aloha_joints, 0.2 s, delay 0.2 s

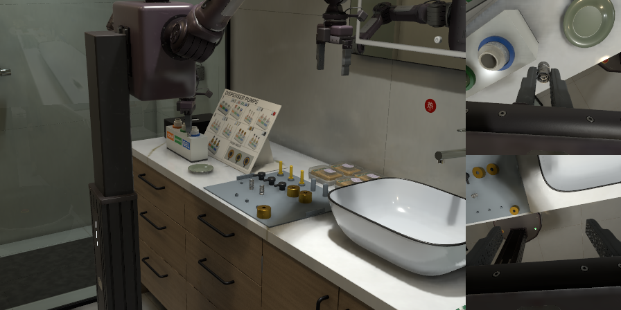R joints -22 139 31 102 -78 43 130, 460 -317 499, 0 0 -100, 0 -100 0, 110. L joints 81 91 -111 102 -60 -6 -111, 332 480 152, 1 0 -100, -51 -86 0, 17. Torso joints 885. Base. Camera -519 -1685 746, 42 86 -29, 90 -44 0
[1.412, 1.587, -1.931, 1.789, -1.052, -0.102, -1.929, 0.15, -0.386, 2.423, 0.538, 1.781, -1.354, 0.747, 2.268, 1.00, 0.885, 0.000, 0.000, 0.000]

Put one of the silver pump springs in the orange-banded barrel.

[1.422, 1.603, -1.837, 1.505, -1.149, 0.033, -2.193, 0.13, -0.386, 2.424, 0.538, 1.781, -1.354, 0.747, 2.268, 1.00, 0.885, 0.000, 0.000, 0.000]
